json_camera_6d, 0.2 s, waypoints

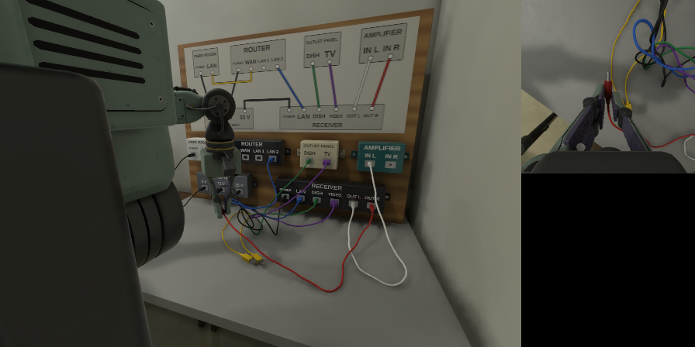R -94 85 582, -2 94 35, 93 -11 36, 11. Base. Camera 1130, -2 -97 -25
{"arm": {"position": [-0.094, 0.085, 0.582], "rotation": [-0.373, -0.330, 0.867, 0.928, -0.111, 0.357], "gripper": 0.011}, "base": [0.000, 0.000, 0.000]}

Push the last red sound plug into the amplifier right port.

{"arm": {"position": [-0.049, 0.066, 0.543], "rotation": [-0.274, -0.332, 0.903, 0.962, -0.078, 0.263], "gripper": 0.006}, "base": [0.000, 0.000, 0.000]}
